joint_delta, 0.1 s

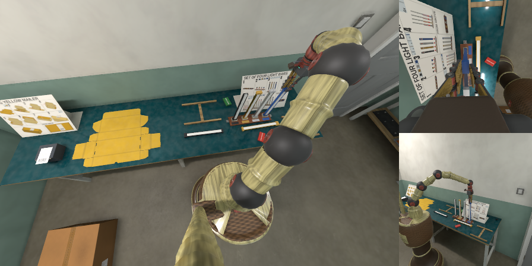R joints 41 34 13 66 0 66 49, 575 -470 1082, 0 -1 -100, -100 0 0, 19. Torso joints 252. Base. Head -9 64. Camera 36 179 1723, 43 -6 -90, -15 -99 0

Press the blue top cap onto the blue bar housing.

R500507508504499485500491 B500500500
